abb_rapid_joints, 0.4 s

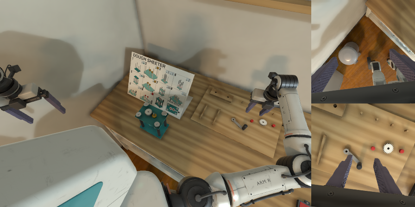R joints 101 100 -92 75 -95 91 12, 297 -714 148, 9 -6 -99, -62 -78 -1, 53. L joints 130 31 -114 73 123 -99 37, 509 223 348, 0 0 -100, 0 -100 0, 128. Torso joints 391. Base. Camera 44 -180 890, 54 -8 -84, -30 -95 -10
T_ROB_R: MoveAbsJ [100.6,100.4,-92.4,74.7,-95.0,91.0,12.4], vmax, fine, tool0;
T_ROB_R: g_MoveTo 52.6;
T_ROB_L: MoveAbsJ [130.5,31.3,-113.9,73.0,122.6,-99.3,37.1], vmax, fine, tool0;
T_ROB_L: g_MoveTo 128.0;
Set_torso [391.3];
Set_base [0.0,0.0,0.0];

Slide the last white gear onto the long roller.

T_ROB_R: MoveAbsJ [95.2,96.3,-99.5,55.5,-89.3,78.4,10.5], vmax, fine, tool0;
Set_base [-0.1,0.0,0.0];
